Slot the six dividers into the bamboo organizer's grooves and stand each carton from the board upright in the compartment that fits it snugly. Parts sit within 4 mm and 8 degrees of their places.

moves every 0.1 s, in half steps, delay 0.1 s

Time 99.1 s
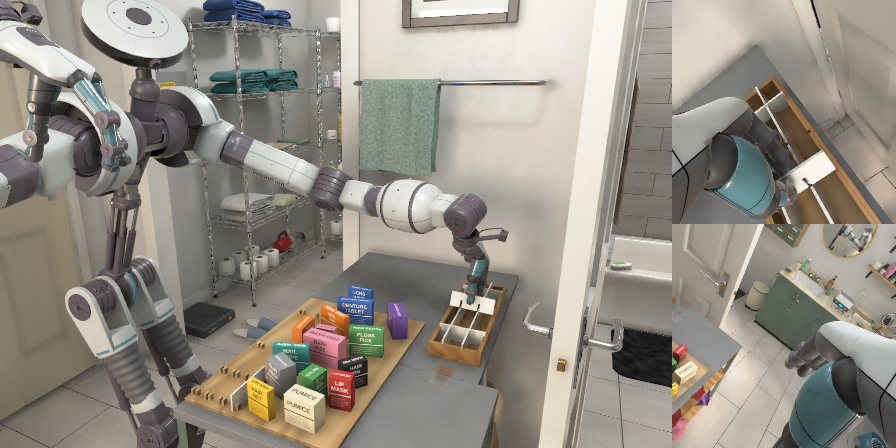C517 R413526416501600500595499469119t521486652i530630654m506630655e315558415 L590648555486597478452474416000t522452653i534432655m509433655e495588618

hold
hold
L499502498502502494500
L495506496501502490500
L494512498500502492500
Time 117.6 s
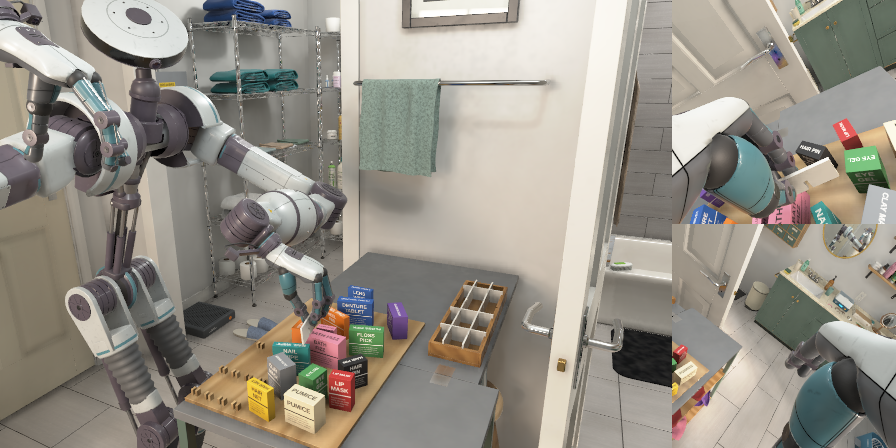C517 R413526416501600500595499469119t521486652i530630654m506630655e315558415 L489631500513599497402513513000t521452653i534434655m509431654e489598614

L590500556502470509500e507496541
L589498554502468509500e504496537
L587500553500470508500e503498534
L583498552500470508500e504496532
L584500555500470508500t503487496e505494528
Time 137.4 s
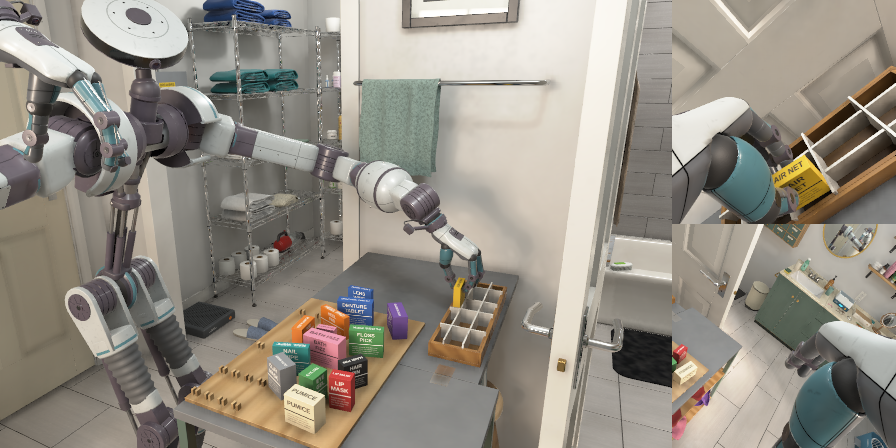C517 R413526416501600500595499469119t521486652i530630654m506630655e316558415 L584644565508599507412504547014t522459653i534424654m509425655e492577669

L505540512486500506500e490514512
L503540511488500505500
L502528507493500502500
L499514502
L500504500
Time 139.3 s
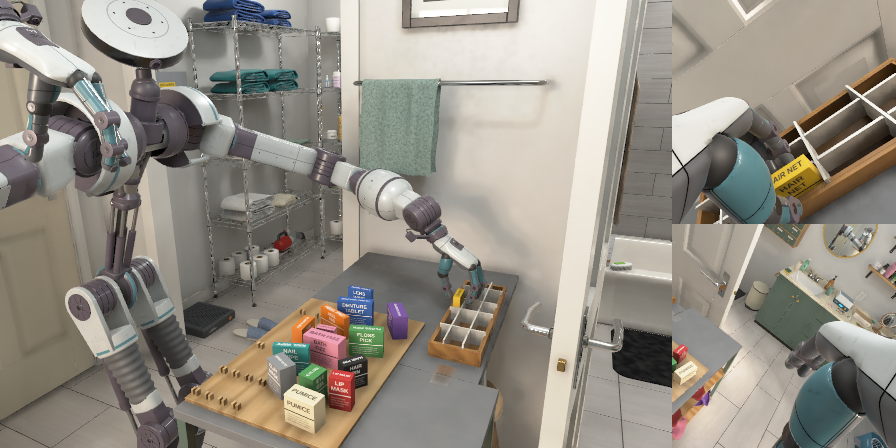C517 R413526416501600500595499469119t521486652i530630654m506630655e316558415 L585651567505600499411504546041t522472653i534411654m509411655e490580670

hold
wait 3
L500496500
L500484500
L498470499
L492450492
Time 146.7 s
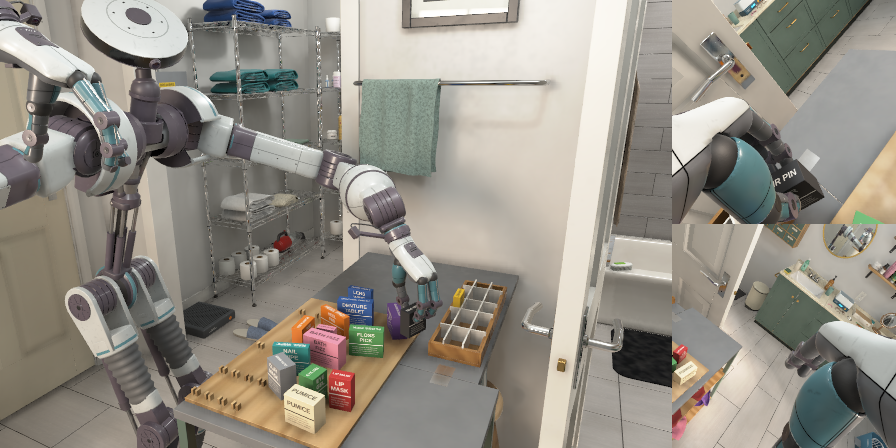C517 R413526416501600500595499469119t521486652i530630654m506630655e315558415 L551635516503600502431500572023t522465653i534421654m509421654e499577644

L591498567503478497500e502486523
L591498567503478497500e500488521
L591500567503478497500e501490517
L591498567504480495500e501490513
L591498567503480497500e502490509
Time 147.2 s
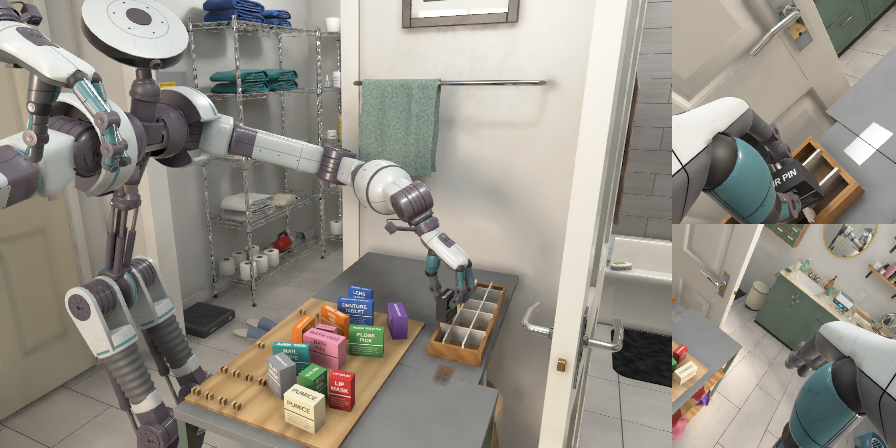C517 R413526416501600500595499469119t521486652i530630654m506630655e316558415 L574635534504600506419500558023t522465653i534421654m509421654e499574649

L591500569503480497500e501490504
L591502569503482497500e502490501
L589502566503484497500e503490497
L582506562502486499500e504494493
L570508553502490499500e503498490
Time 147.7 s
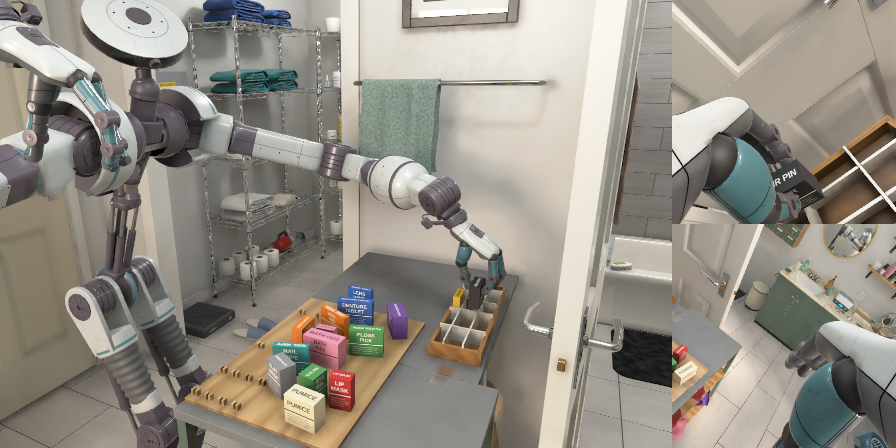C517 R413526416501600500595499469119t521486652i530630654m506630655e315558415 L597636551503600508411499545023t522465653i534421654m509421654e499571648

L549512534501494496500e502500492
L524516517
L507514506
L502504501
hold
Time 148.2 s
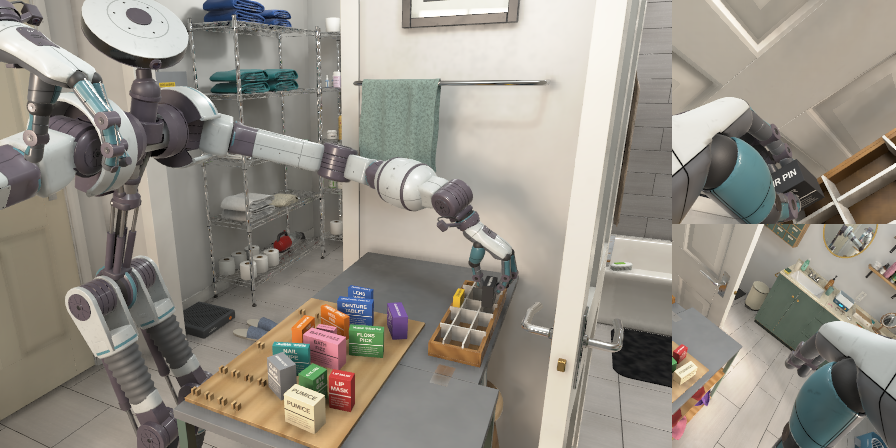C517 R413526416501600500595499469119t521486652i530630654m506630655e316558415 L602638554505600509410501544023t521465653i534421654m509421654e499572647

hold
hold
hold
L501508498502498501500
L499516498
L499520496502500501500
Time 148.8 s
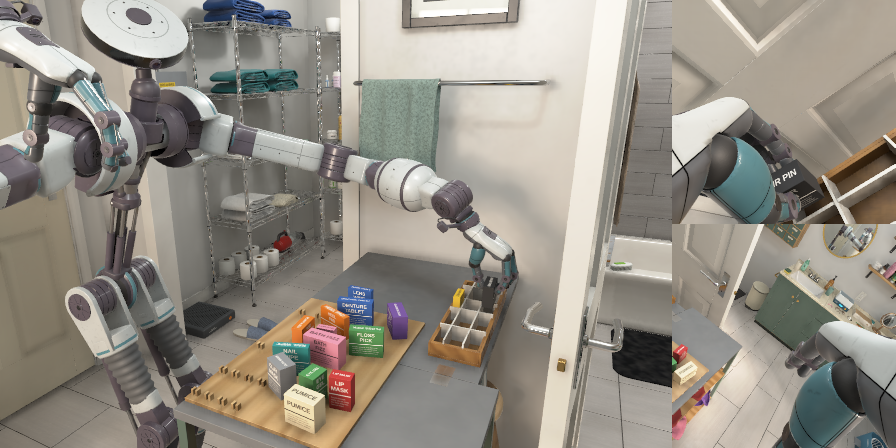C517 R413526416501600500595499469119t521486652i530630654m506630655e315558415 L601640554504599510410500543023t522465653i534421654m509421654e499573646

L500516500
L499512498
L497508497
L495506496
L494504500
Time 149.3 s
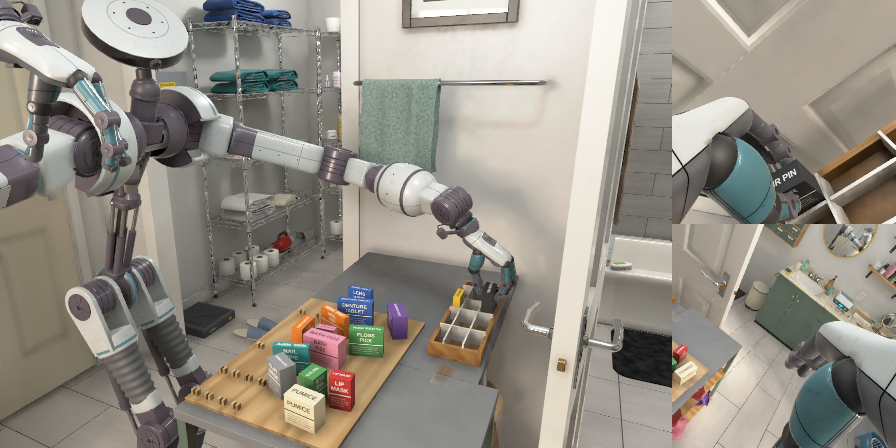C517 R413526416501600500595499469119t521486652i530630654m506630655e316558415 L601643553505599510410500544023t521465653i534421654m509421654e499574645

L497510503498500501500
L500516506493500504500
L506530510490500506500
L507540510488500507500
L506538508488500505500
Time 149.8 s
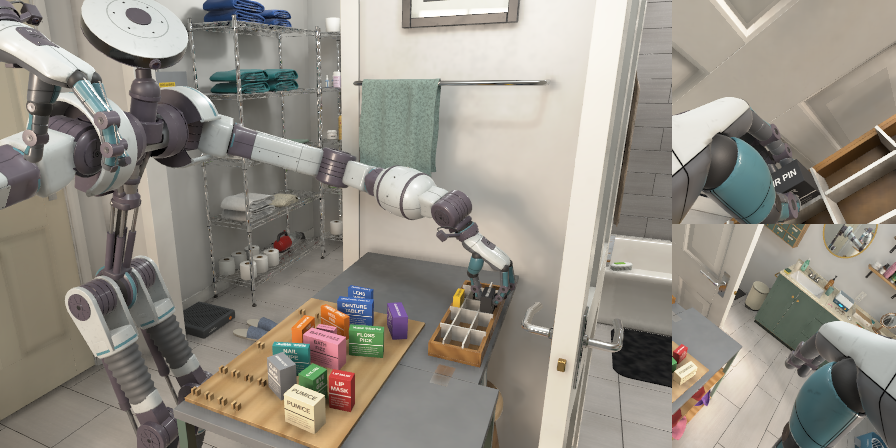C517 R413526416501600500595499469119t521486652i530630654m506630655e315558415 L601648555501600504410499544023t521465653i534421654m509421654e498577646

L503528505491500504500
L501514502
hold
hold
hold
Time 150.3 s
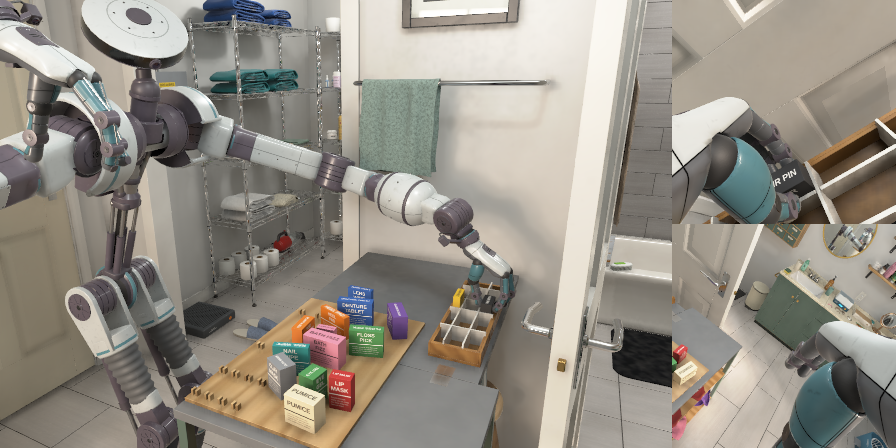C517 R413526416501600500595499469119t521486652i530630654m506630655e315558415 L602652555500600500410500544023t521465653i534421654m509421654e497580646

Lt502487497i499506499m500506498
Lt501496499i500502499m500502499
Lt500501500i500499500m500499500
hold
Li500499500m500499500
Lt500501500i500499500m500499500
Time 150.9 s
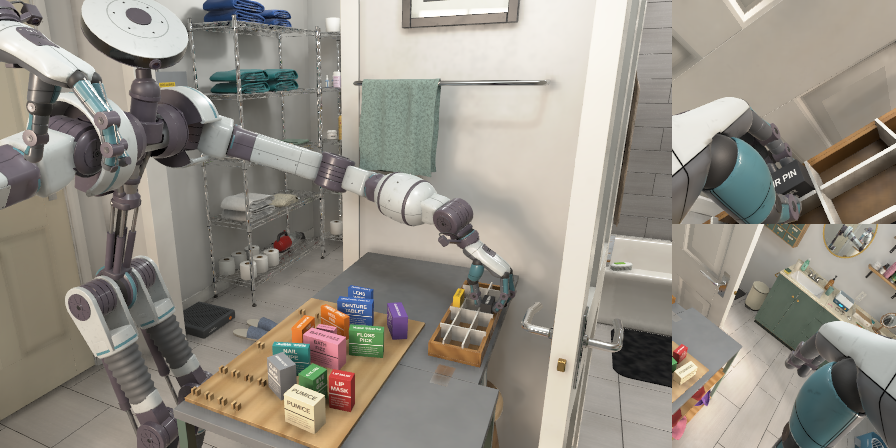C517 R413526416501600500595499469119t521486652i530630654m506630655e315558415 L602652555500600500410500544028t521467653i534419655m509419655e497580646

Lt500503500i500497500m500497500
Lt500507500i500493500m500493500
Lt500509500i500492500m500492500
Lt500505500
Lt500501500
Lt500499500
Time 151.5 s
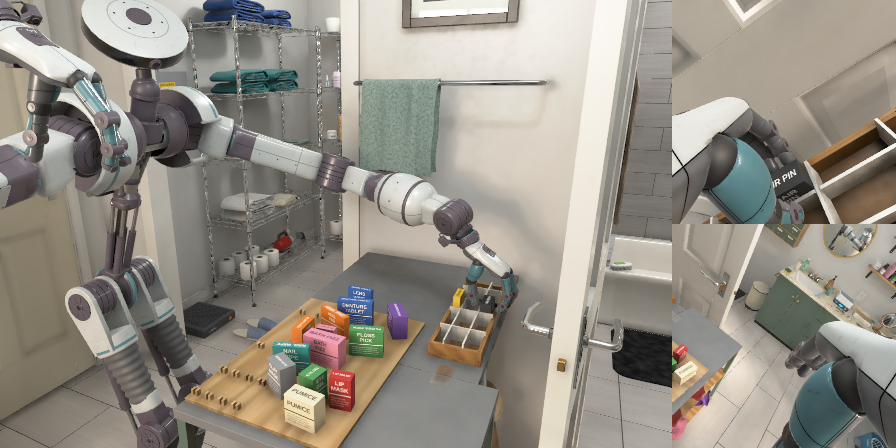C517 R413526416501600500595499469119t521486652i530630654m506630655e316558415 L602652555500600500410500544043t521474653i534411655m509410655e497580646

hold
Lt500499500
L500496500
L500484500
L500468500
L500444500e507470512
L497426497e510462515
L474426474500508500500e509466513
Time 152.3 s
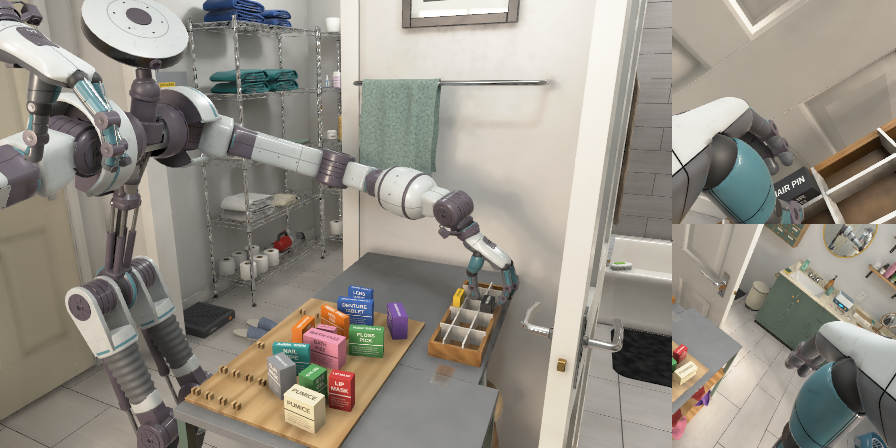C517 R413525416501600500595499469119t521486652i530630654m506630655e315558415 L602642555500600500410500544043t521474653i534411655m509410655e498575649

L445450451501516502500
L427472434501522502500
L420486428501526502500
L415500424503532505500e501502488
L417500425503534505500e503500482
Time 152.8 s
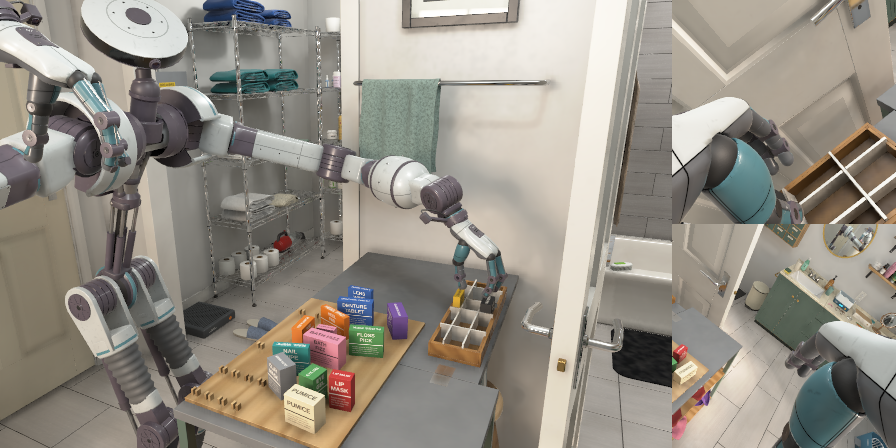C517 R413526416501600500595499469119t521486652i530630654m506630655e315558415 L584635539499600502420498560043t521474653i534411655m509410655e499573649

L420498428501534504500e503500480
L420500430501536504500
L424500431501536504500
L428500432503536503500
L431500435503534503500
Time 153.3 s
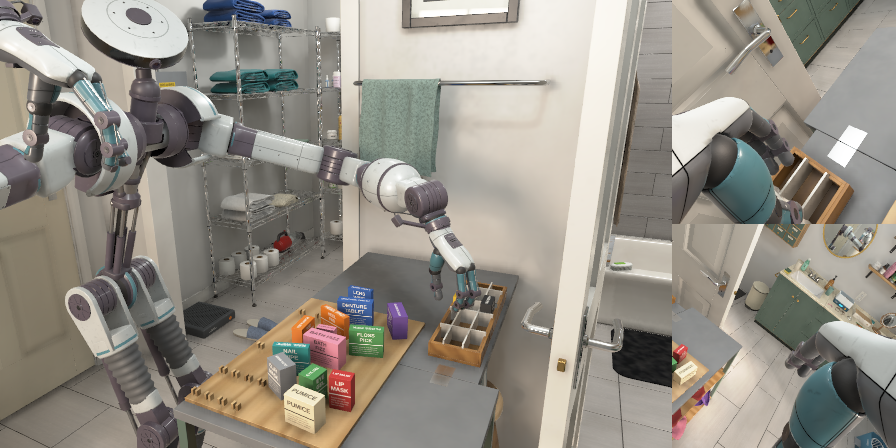C517 R413526416501600500595499469119t521486652i530630654m506630655e315558415 L562634520498600505445495584043t521474653i534411655m509410655e499574643

L429500435501534502500e504500464
L430500439501534504500
L430500439503536503500
L430500439503534503500
L429500435503534503500
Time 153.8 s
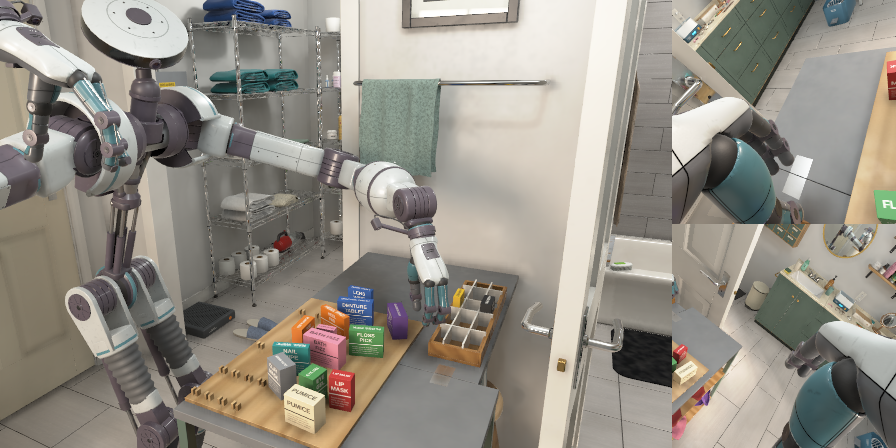C517 R413526416501600500595499469119t521486652i530630654m506630655e315558415 L546634506498600507470492595043t521474653i534411655m509410655e500575632

L429500435503534503500e500500446
L427500434504534501500e500498442
L425500433502534501500e496500439
L422498430502536501500e494502434
L420500430504534501500e491502429
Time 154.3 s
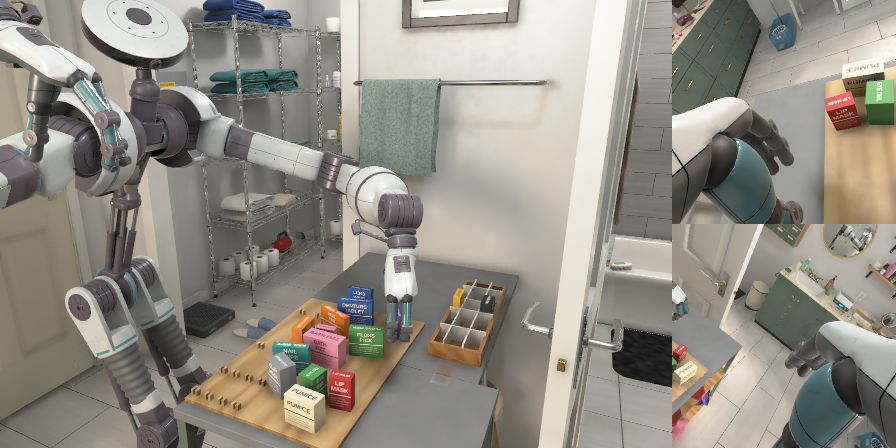C517 R413526416501600500595499469119t521486652i530630654m506630655e315558415 L525634487501599511504489599043t521474653i534411655m509410655e500575617

L417502427504534501500e490502425
L417504425502532501500e486502423
L417506425502528501500
L427514434502522501500
L438520447502518501500
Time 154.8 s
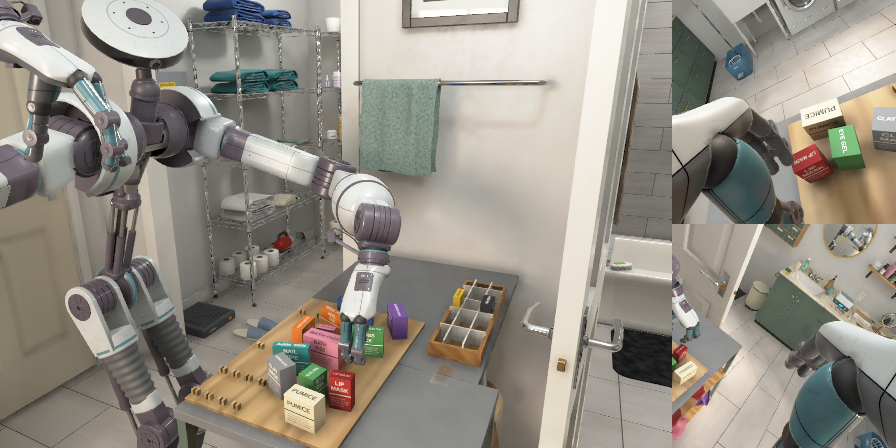C517 R413526416501600500595499469119t521486652i530630654m506630655e315558415 L505636469504599513528487595043t521474653i534411655m509410655e496576598

L462528466
L481526484500504500500
L495518496
hold
L500500500
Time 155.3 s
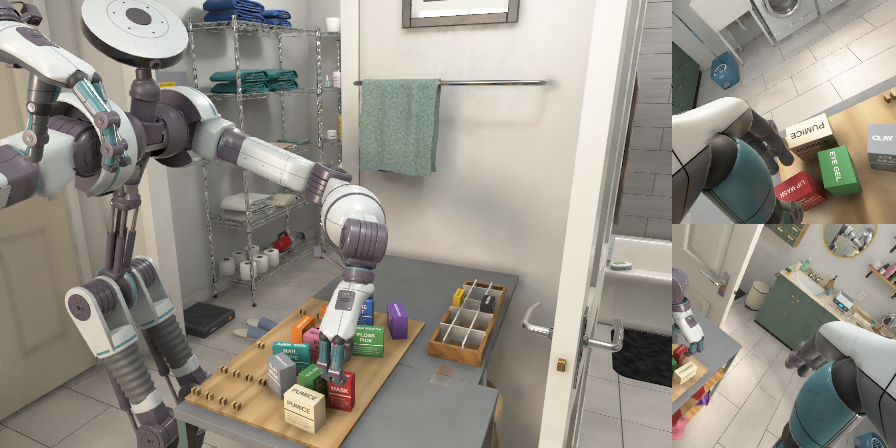C517 R413526416501600500595499469119t521486652i530630654m506630655e316558415 L501641465504599513531486594043t521474653i534411655m509410655e493579593

hold
L500502500
L502506501
L503512503
L501520502
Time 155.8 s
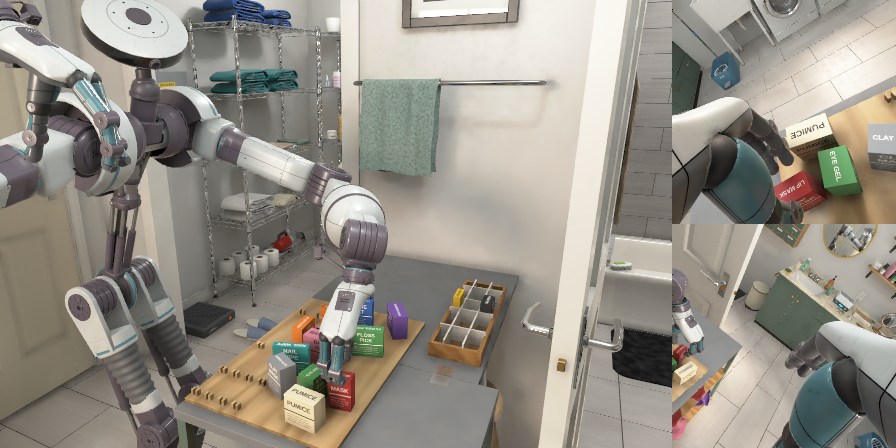C517 R413526416501600500595499469119t521486652i530630654m506630655e315558415 L502642466504599513531487594043t521474653i534411655m509410655e493580593

L501526502
L500532500e496510501
L500532500e496510501
L498526499e496510501
L500520500e496510501
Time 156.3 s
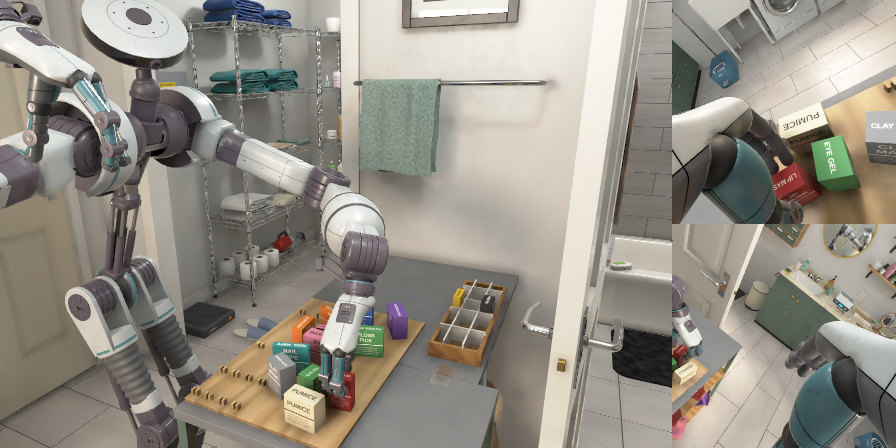C517 R413526416501600500595499469119t521486652i530630654m506630655e316558415 L502650466504599513531487594043t521474653i534411655m509410655e492583593

L500510500e498506501
Le499502502
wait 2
Lt500498500i500502500m500502500
Lt500495500i500505500m500505500
Lt500495500m500505500
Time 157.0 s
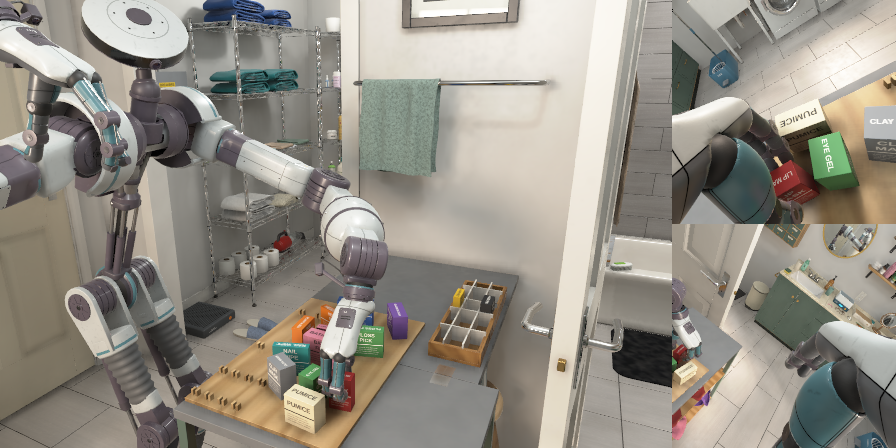C517 R413526416501600500595499469119t521486652i530630654m506630655e316558415 L502650466504599513531487594039t521472653i534413655m509412655e492583592

Lt500495500i500505500m500506500
Lt500496500i500505500m500505500
Lt500496500i500505500m500506500
Lt500496500i500505500m500506500
Lt500497499i499502499m500502499
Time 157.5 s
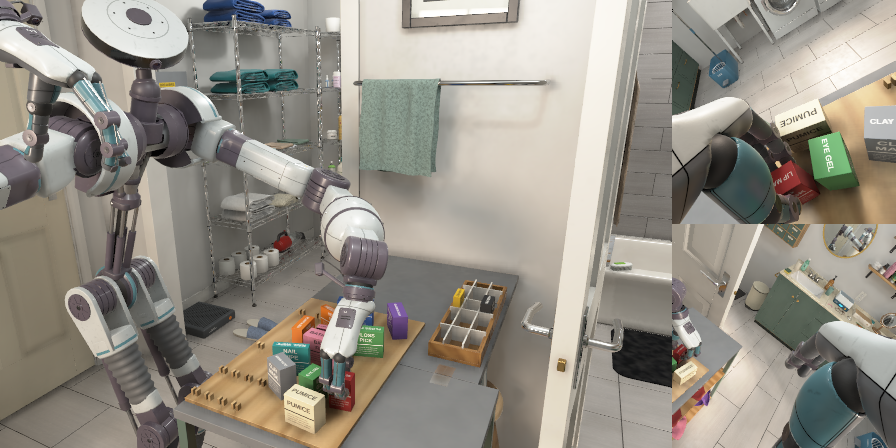C517 R413526416501600500595499469119t521486652i530630654m506630655e316558415 L502650466504599513531487594027t522467654i534420655m509420655e492583592

Lt501490498i499504499m500503498
Lt501483496i499506498m499506497
L500498500t501483495i499508498m499508497
L500486500t501482495i499510497m499510496
L500468500
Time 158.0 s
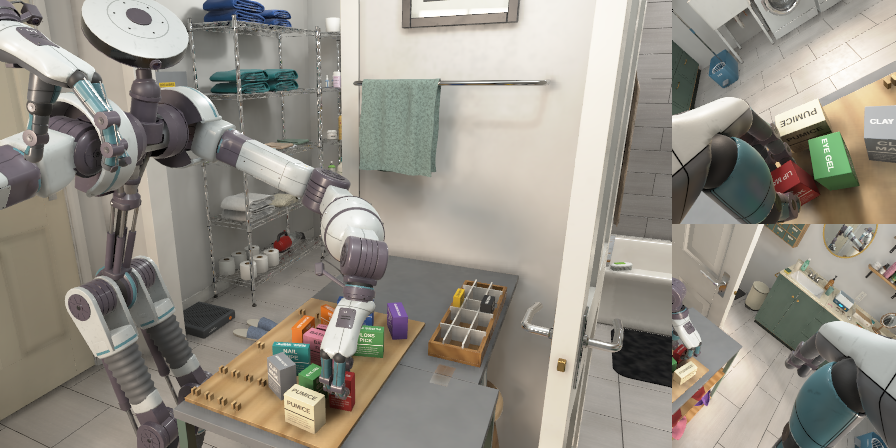C517 R413526416501600500595499469119t521486652i530630654m506630655e316558415 L502650466504599513531487594024t522464653i534420655m509420655e492583593

L502440501t501484496
L506424508499498502500e517462513
L529426531499492502500e523460536
L555444557500486500500e527468559
L573466574500482500500e525482573
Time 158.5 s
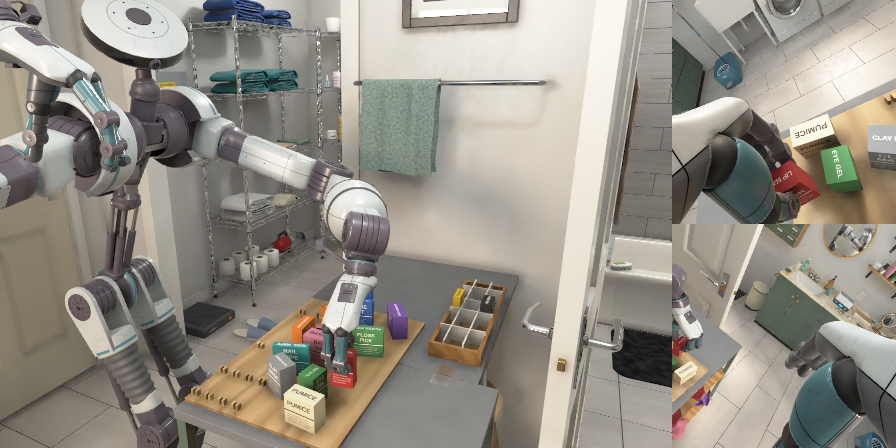C517 R412526415501600500595499469119t521486652i530630654m506630655e315558415 L505635470503599513528487595024t521465653i534420654m509420654e497575599

L579480580500480500500e520490576
L581492583499476502500e516494577
L577498582500474500500e512494576
L577500582502474501500e509494573
L577500582502474501500e508494569
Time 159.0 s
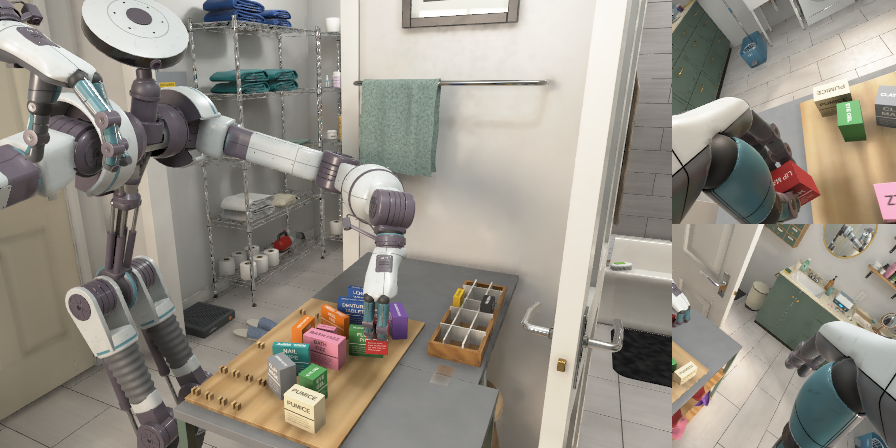C517 R413526416501600500595499469119t521486652i530630654m506630655e315558415 L525631490501599513508487599024t521465653i534420654m509420654e500573619

L579500582502472501500e506494568
L579500582500470500500e502494567
L579498580501468498500e501492565
L579500582501468498500e500492560
L577502582500468500500e499494556
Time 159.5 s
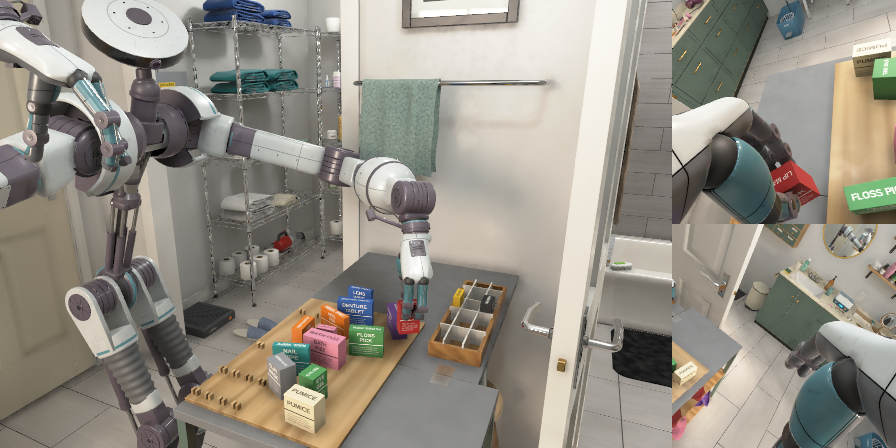C517 R413526416501600500595499469119t521486652i530630654m506630655e316558415 L545631511497599513482487598024t521465653i534420654m509420654e501572636

L581498583500468500500e498492553
L579500582502468499500e497490547
L577502582502468499500e496492543
L579498580501466498500e495490540
L581498583500466500500e496490536
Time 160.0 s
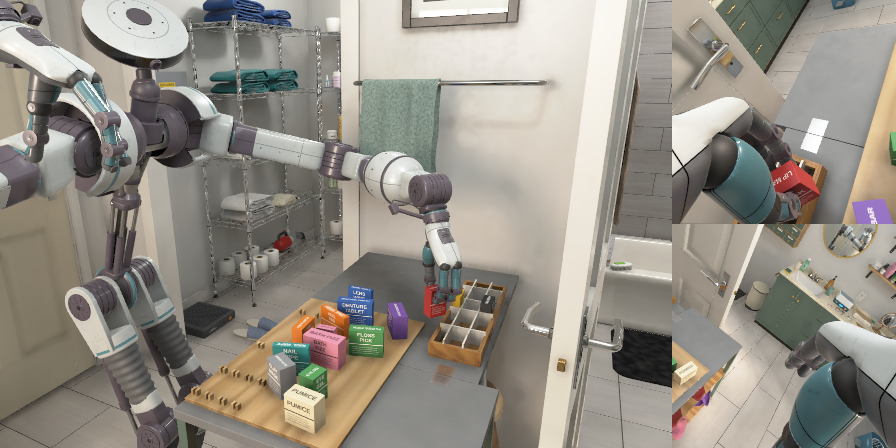C517 R413526416501600500595499469119t521486652i530630654m506630655e316558415 L567631535493599512452486587024t521465653i534420654m509420654e500569648

L577502582500468500500e495492532
L579502582501470498500e496492528
L579498580501470498500e498490522
L579498582501470498500e499492518
L579500582501470498500e501492513
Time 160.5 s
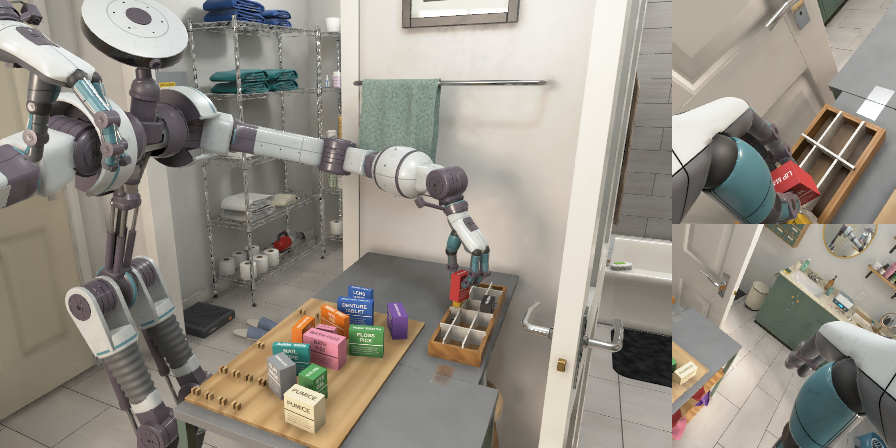C517 R413526416501600500595499469119t521486652i530630654m506630655e315558415 L587631556489599509431486571024t521465653i534420654m509420654e499567654

L579498580501472498500
L577500582501474498500
L577502582502474499500
L579502582502476499500
L578504578501478498500e508488477
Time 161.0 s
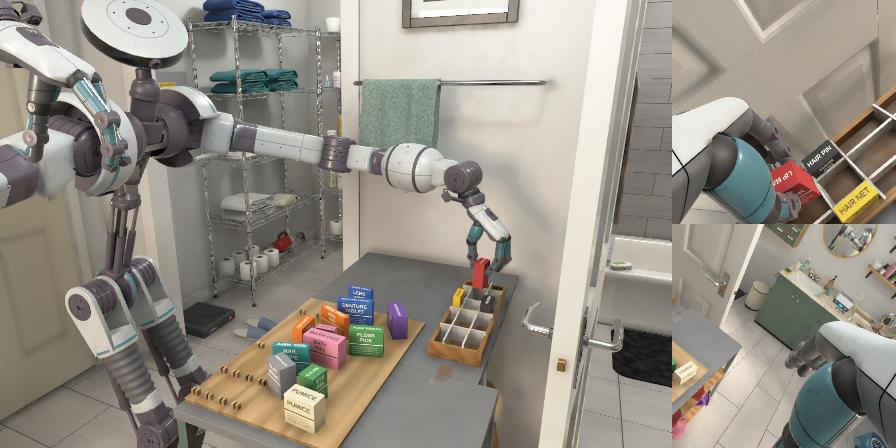C517 R413526416501600500595499469119t521486652i530630654m506630655e315558415 L605631575487599507417485554024t521465653i534420654m509420654e500566653

L569514571501482498500e508492473
L558522560501486498500e507498467
L537528537e504508470
L519526516e501510482
L505518504
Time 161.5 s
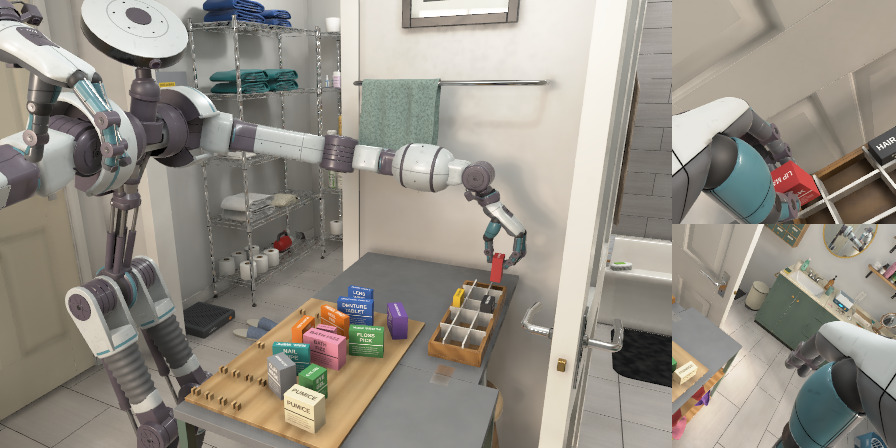C517 R413526416501600500595499469119t521486652i530630654m506630655e315558415 L619637590486599505411486543024t521465653i534420654m509420654e501566646

hold
hold
hold
hold
hold
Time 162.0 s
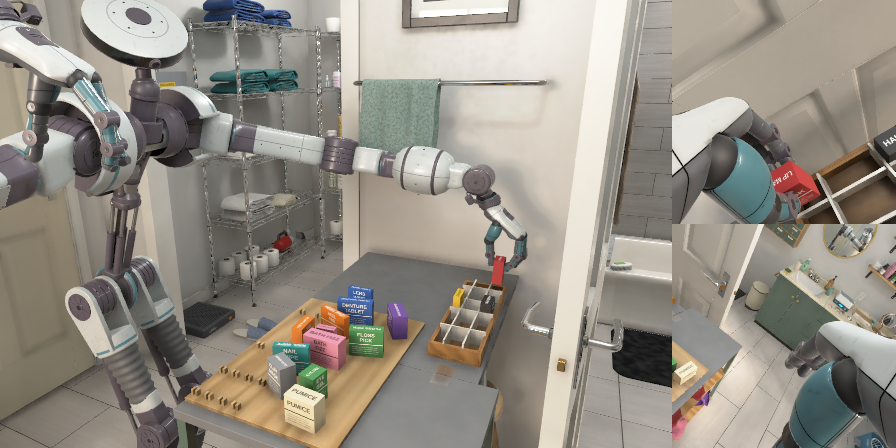C517 R413526416501600500595499469119t521486652i530630654m506630655e315558415 L619637590487599505411486544024t521465653i534420654m509420654e501566646

hold
L499510498499500498500
L497520497497502495500
L498524499
L500516500
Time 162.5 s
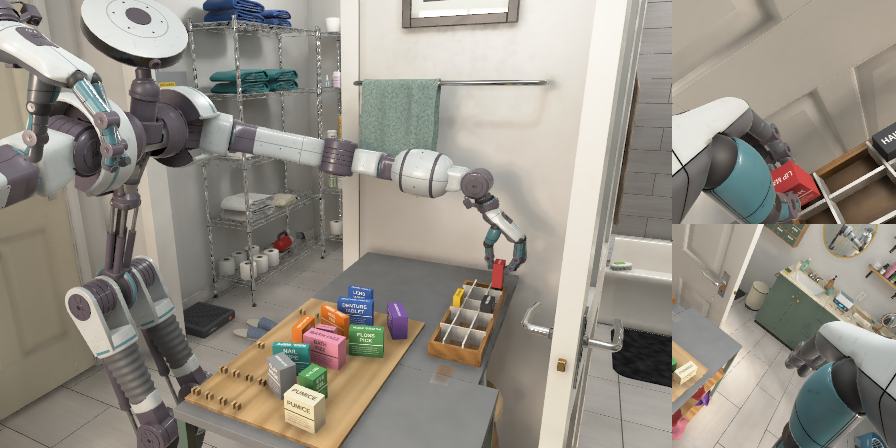C517 R413526416501600500595499469119t521486652i530630654m506630655e315558415 L619641590489599505411488544024t521465653i534420654m509420654e500569648

L501508498
L498508499
L496506499
L494506498
L494510498
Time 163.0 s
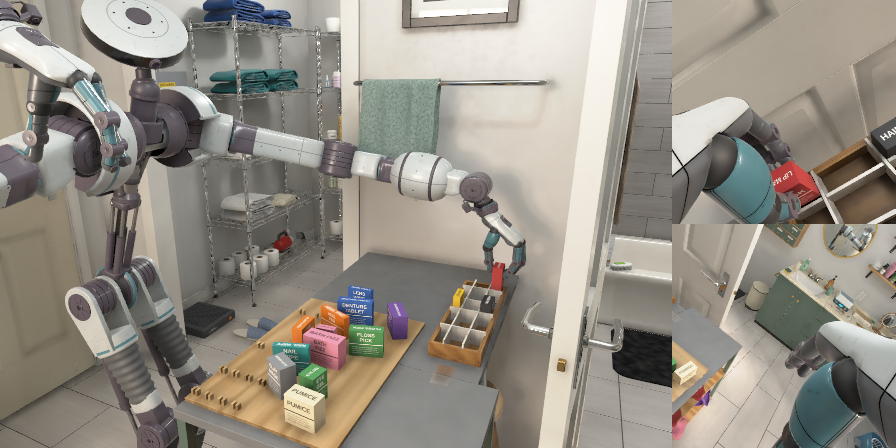C517 R413526416501600500595499469119t521486652i530630654m506630655e315558415 L618643589489599505411488544024t521465653i534420654m509420654e500570648

L496514499
L500526500
L502536501
L502536501
L502526501
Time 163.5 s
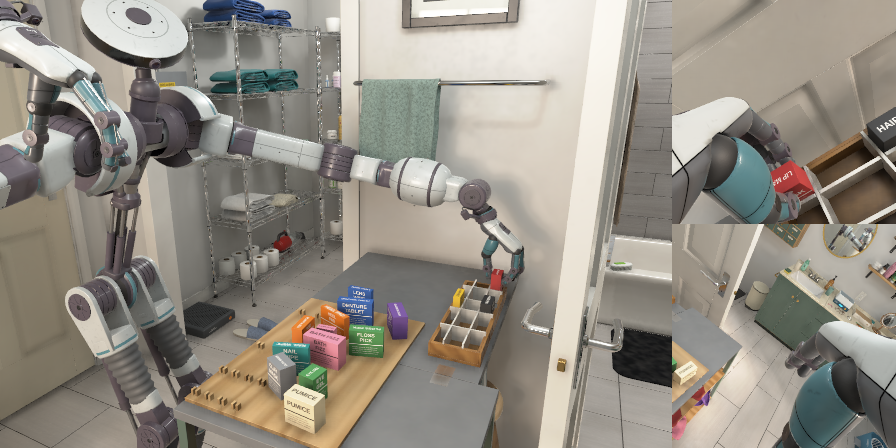C517 R413526416501600500595499469119t521486652i530630654m506630655e315558415 L618650589489599504411488544024t521465653i534420654m509420654e499573645

L502512501
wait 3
Lt501487497i499507498m500507498
Lt500496499i500502499m500502499
Lt500501500i500499500m500499500
hold
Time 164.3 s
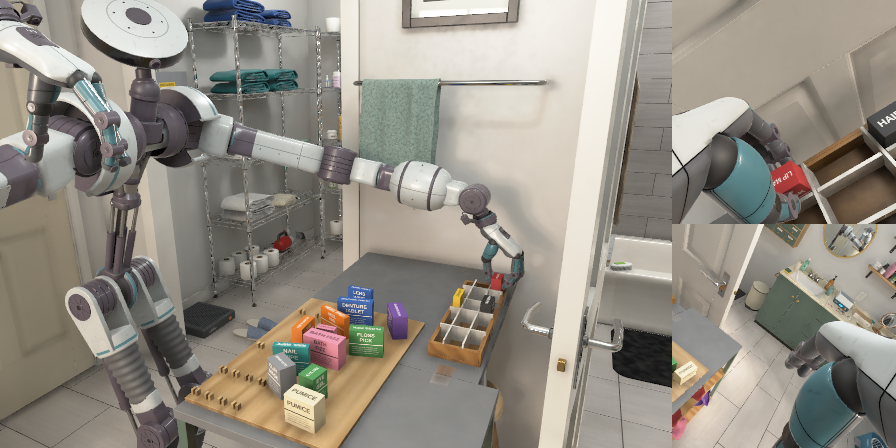C517 R413526416501600500595499469119t521486652i530630654m506630655e315558415 L618651590489599504411488544027t521466653i534419654m509419655e499574645

Li500499500m500499500
Lt500501500i500499500
Lt500503500i500497500m500497500
Lt500507500i500493500m500492500
Lt500509500i500491500m500490500
Lt500509500i500490500m500490500
hold
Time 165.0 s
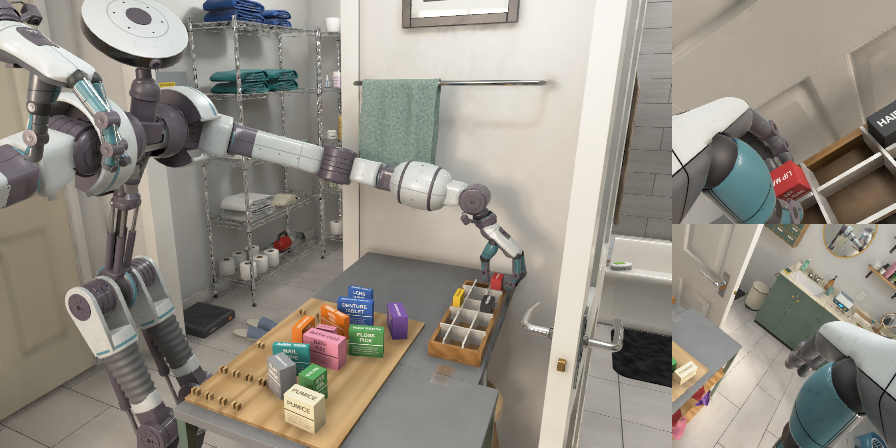C517 R413526416501600500595499469119t521486652i530630654m506630655e315558415 L618651589489599504411488544050t521477653i534407654m509407655e499574645

hold
hold
Li499500500
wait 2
L500496500
L500484500
L500468500
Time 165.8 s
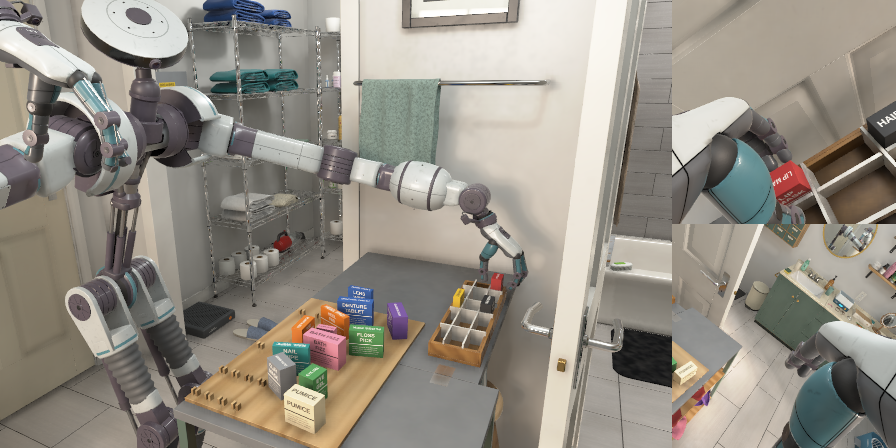C517 R413526416501600500595499469119t521486652i530630654m506630655e315558415 L618649589489599504411488544054t521479653i533405654m509405655e499573645

L495444495e505472526
L483430485500502500500e502466536
L457440459500510500500e498476543
L433466434500516500500e493492542
L419492419500522500500e493506533
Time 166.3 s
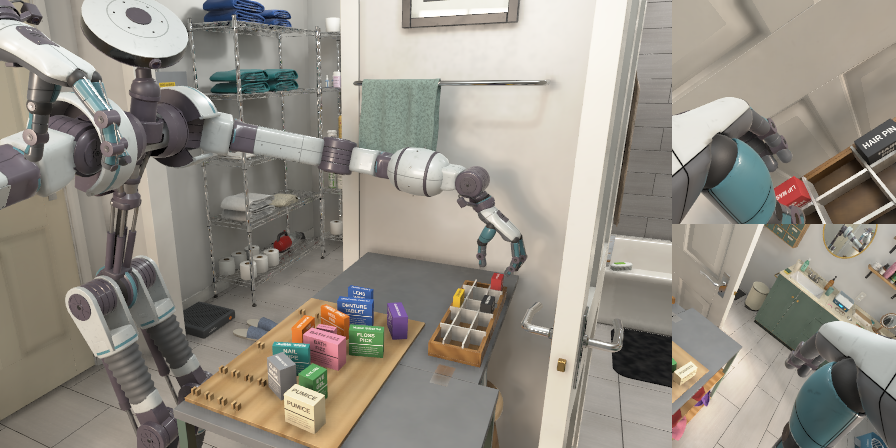C517 R413526416501600500595499469119t521486652i530630654m506630655e315558415 L611637582491599505414489550054t521479653i533405654m509405655e499568654

L419496417498524499500e494508523
L418498415498526499500
L415502416498528501500
L416502414498530501500
L418500415498530501500e500508494
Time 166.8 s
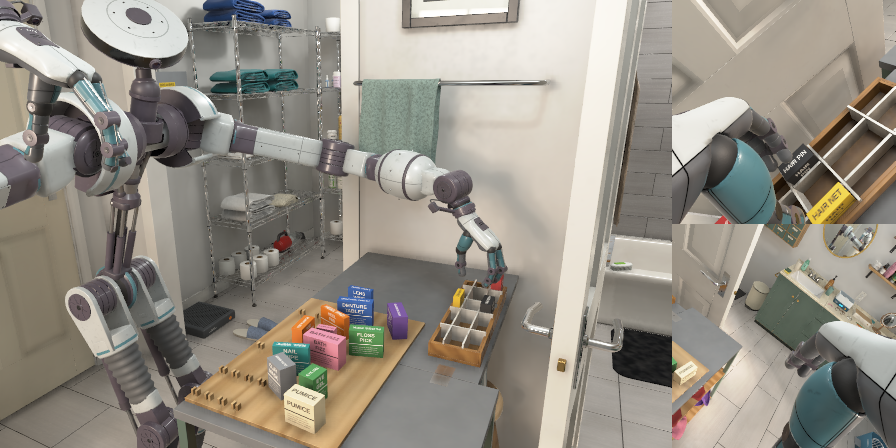C517 R413526416501600500595499469119t521486652i530630654m506630655e315558415 L588636558494600507429491570054t521479653i533405654m509405655e497571658

L418502415498530501500e501506488
L417502417498532501500e502508484
L418500415498534499500e502512480
L417500417498534499500e503512474
L417502417496534501500e502512469
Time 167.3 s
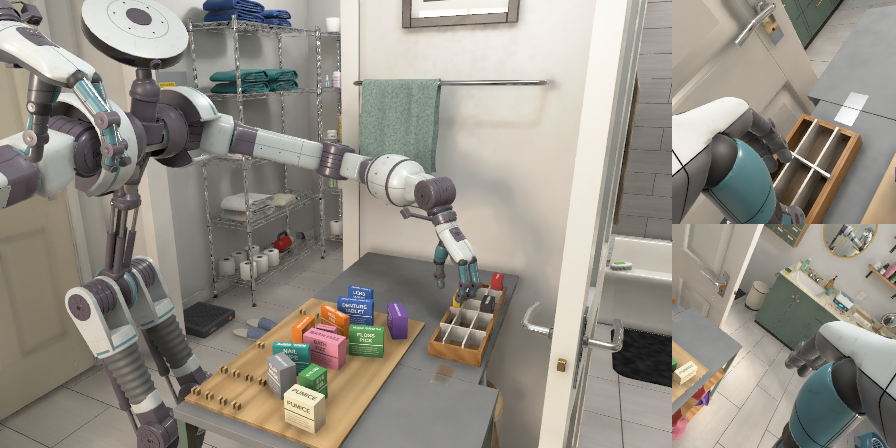C517 R413526416501600500595499469119t521486652i530630654m506630655e316558415 L569636539497600507449492586054t521479653i533405654m509405655e498573654

L419500417496534501500
L419502417498536501500
L417502417498536501500
L417500417498536501500e505510452
L419500417498534501500e504508449
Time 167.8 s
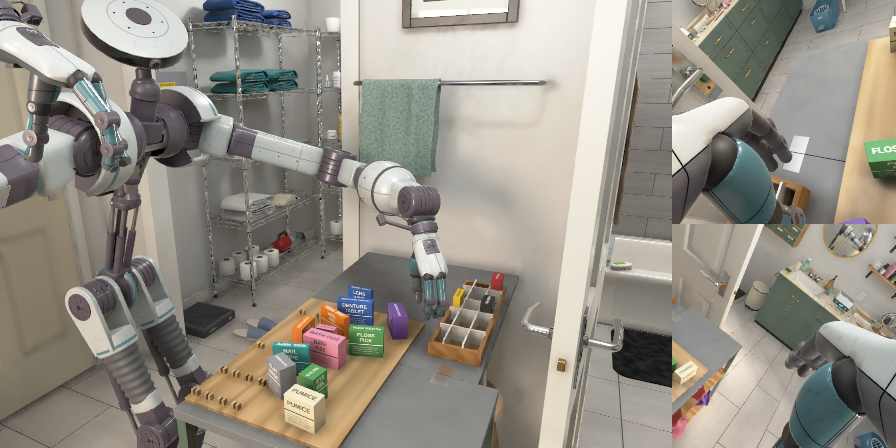C517 R413526416501600500595499469119t521486652i530630654m506630655e315558415 L546636515499600505482495598054t521479653i533405654m509405655e499576643

L419498417498534501500e503508445
L419498417496534501500e500512440
L419500417496534501500e499512437
L419500417498534501500
L417500417498532501500
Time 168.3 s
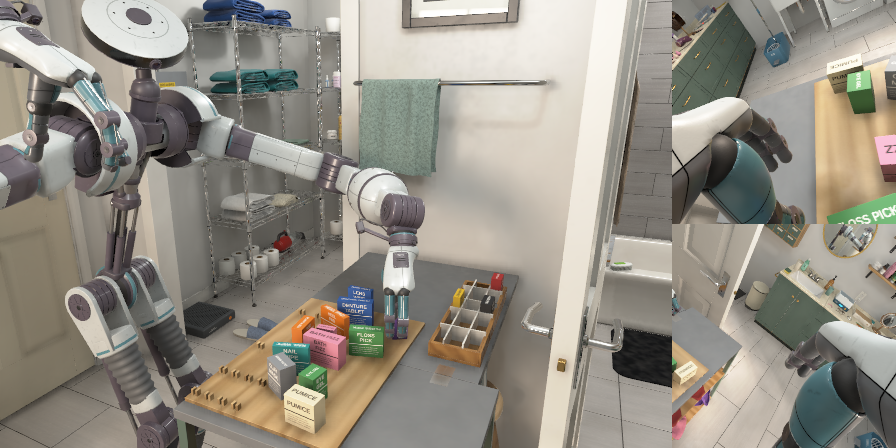C517 R413526416501600500595499469119t521486652i530630654m506630655e316558415 L525636494500600503512497599054t521479653i533405654m509405655e499578627

L417500417498532501500
L417500419498530501500e490508423
L419500417498530501500e489504420
L419500417498528499500e485504419
L419502417498526501500e480506416
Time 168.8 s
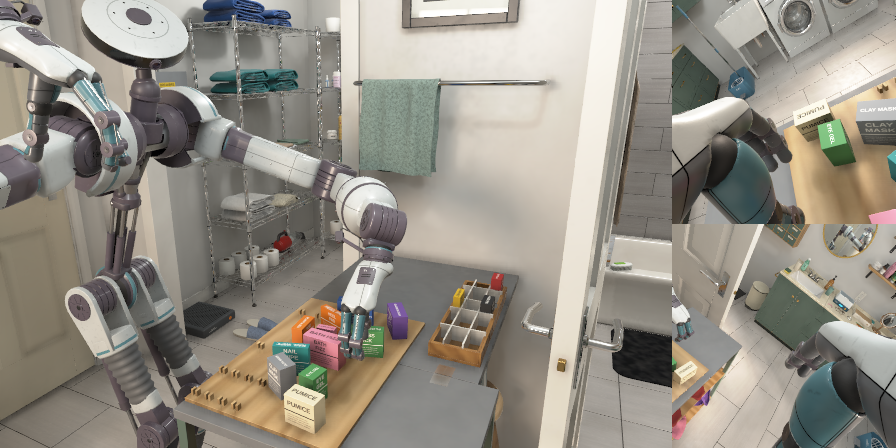C517 R413526416501600500595499469119t521486652i530630654m506630655e316558415 L507636475500600501535499594054t521479653i533405654m509405655e497581607

L419502417498524501500e476506414
L421506420498522501500e472506415
L425516427498520499500e470510421
L439520437498516499500e471510434
L459528460
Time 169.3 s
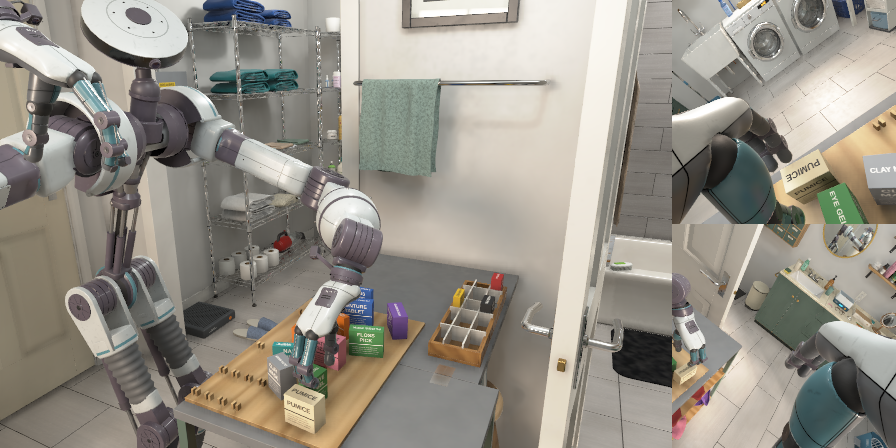C517 R413526416501600500595499469119t521486652i530630654m506630655e315558415 L486640454499600500553500585054t521479653i533405654m509405655e490582586

L483528481
L497516495
hold
hold
hold
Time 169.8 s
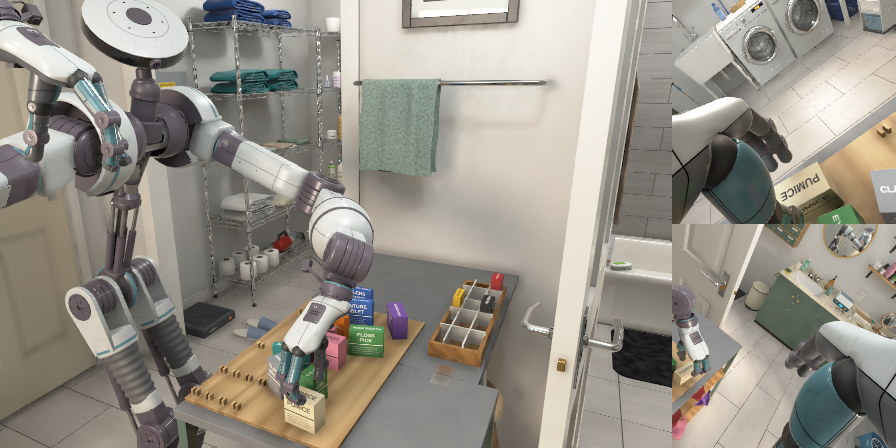C517 R413526416501600500595499469119t521486652i530630654m506630655e315558415 L485642453500600499553501585054t521479653i533405654m509405655e488584584

L500508500
L500514500
L500520500
L500524500
L500530500
